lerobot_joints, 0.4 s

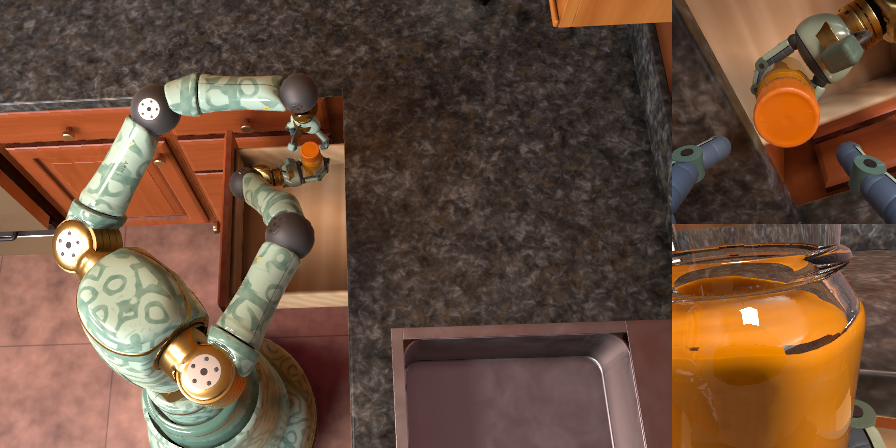R joints 101 -13 -128 78 -145 107 41, 504 27 927, 86 -51 -8, -51 -86 0, 0, tips 0 -13 92, 0 -7 89. L joints 124 15 -110 67 -61 89 156, 482 47 1038, 1 0 -100, -33 94 0, 46, tips 0 28 97, 0 -28 97. Torso joints 318. Camera 70 -543 2330, 23 31 -92, 70 -71 -6
{"right_j1.pos": 100.8, "right_j2.pos": -13.1, "right_j3.pos": -128.1, "right_j4.pos": 77.9, "right_j5.pos": -145.5, "right_j6.pos": 107.0, "right_j7.pos": 40.8, "right_grip.pos": 0, "right_thumb_x.pos": 0.0, "right_thumb_y.pos": -13.0, "right_thumb_z.pos": 92.2, "right_index_x.pos": 0.0, "right_index_y.pos": -6.8, "right_index_z.pos": 89.3, "left_j1.pos": 124.1, "left_j2.pos": 15.0, "left_j3.pos": -110.5, "left_j4.pos": 67.0, "left_j5.pos": -61.0, "left_j6.pos": 89.3, "left_j7.pos": 156.2, "left_grip.pos": 55, "left_thumb_x.pos": 0.0, "left_thumb_y.pos": 28.4, "left_thumb_z.pos": 96.8, "left_index_x.pos": 0.0, "left_index_y.pos": -28.3, "left_index_z.pos": 96.8, "t1.pos": 318.3}

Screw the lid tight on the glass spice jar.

{"right_j1.pos": 100.8, "right_j2.pos": -12.8, "right_j3.pos": -128.3, "right_j4.pos": 77.9, "right_j5.pos": -145.6, "right_j6.pos": 106.7, "right_j7.pos": 40.8, "right_grip.pos": 0, "right_thumb_x.pos": 0.0, "right_thumb_y.pos": 11.5, "right_thumb_z.pos": 76.1, "right_index_x.pos": 0.0, "right_index_y.pos": -33.8, "right_index_z.pos": 59.3, "left_j1.pos": 124.1, "left_j2.pos": 14.9, "left_j3.pos": -110.4, "left_j4.pos": 66.9, "left_j5.pos": -61.0, "left_j6.pos": 89.4, "left_j7.pos": 156.2, "left_grip.pos": 55, "left_thumb_x.pos": 0.0, "left_thumb_y.pos": 28.3, "left_thumb_z.pos": 96.8, "left_index_x.pos": 0.0, "left_index_y.pos": -28.7, "left_index_z.pos": 97.0, "t1.pos": 318.4}
